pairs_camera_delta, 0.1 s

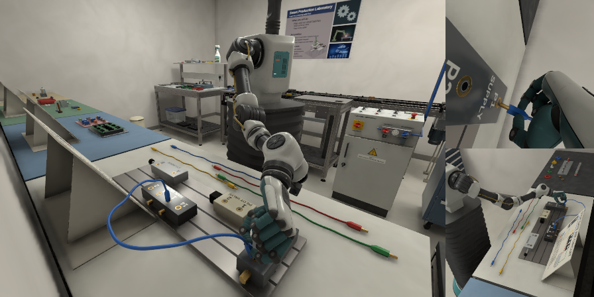R 42 184 368, -74 67 -8, 41 34 -85, 1, tips 18 35 106, 18 57 109, 7 46 62, -11 43 56, -22 42 51. Base. Camera 385, 0 -92 -38

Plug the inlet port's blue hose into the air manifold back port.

position x=+5 y=+5 z=+6 rotation rx=+0.5 ry=+0.0 rz=+0.2 grip=-1 thumb thumb_x=+3 thumb_y=+25 thumb_z=-17 index index_x=+6 index_y=-25 index_z=-21 middle middle_x=+0 middle_y=+0 middle_z=+0 ring ring_x=+0 ring_y=+0 ring_z=+0 little little_x=+0 little_y=+0 little_z=+0 | base forward=+0 left=+0 turn_left=+0.0
